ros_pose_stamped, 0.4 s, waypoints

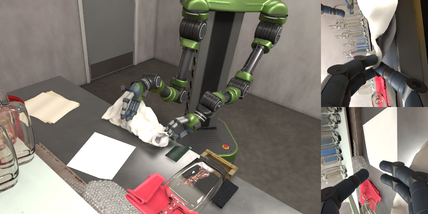R 582 -587 857, 74 -45 -51, -43 26 -86, 16, tips 0 -17 145, 12 16 147, -12 16 147. L 617 -405 794, 42 -91 -6, 17 14 -98, 0, tips 0 8 145, 12 -3 146, -12 -2 147. Camera 1350 -570 1403, -83 13 -55, 11 99 7
right_pose: {position: {x: 0.5823, y: -0.5875, z: 0.8575}, orientation: {x: -0.426, y: 0.756, z: -0.433, w: 0.244}}
right_gripper: {position: 0.0163}
right_thumb: {thumb_x: 0.0000, thumb_y: -0.0174, thumb_z: 0.1454}
right_index: {index_x: 0.0115, index_y: 0.0161, index_z: 0.1467}
right_middle: {middle_x: -0.0115, middle_y: 0.0160, middle_z: 0.1467}
left_pose: {position: {x: 0.6165, y: -0.4047, z: 0.7941}, orientation: {x: -0.082, y: 0.722, z: -0.651, w: 0.218}}
left_gripper: {position: 0.0000}
left_thumb: {thumb_x: 0.0000, thumb_y: 0.0084, thumb_z: 0.1452}
left_index: {index_x: 0.0115, index_y: -0.0033, index_z: 0.1458}
left_middle: {middle_x: -0.0115, middle_y: -0.0018, middle_z: 0.1468}

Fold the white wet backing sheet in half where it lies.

right_pose: {position: {x: 0.5814, y: -0.5870, z: 0.8270}, orientation: {x: -0.425, y: 0.754, z: -0.436, w: 0.247}}
right_thumb: {thumb_x: 0.0000, thumb_y: -0.0167, thumb_z: 0.1454}
right_index: {index_x: 0.0115, index_y: 0.0164, index_z: 0.1466}
right_middle: {middle_x: -0.0115, middle_y: 0.0163, middle_z: 0.1466}
left_pose: {position: {x: 0.6165, y: -0.4047, z: 0.7940}, orientation: {x: -0.081, y: 0.722, z: -0.651, w: 0.218}}
left_thumb: {thumb_x: 0.0000, thumb_y: -0.0090, thumb_z: 0.1362}
left_index: {index_x: 0.0115, index_y: 0.0087, index_z: 0.1400}
left_middle: {middle_x: -0.0115, middle_y: 0.0122, middle_z: 0.1394}
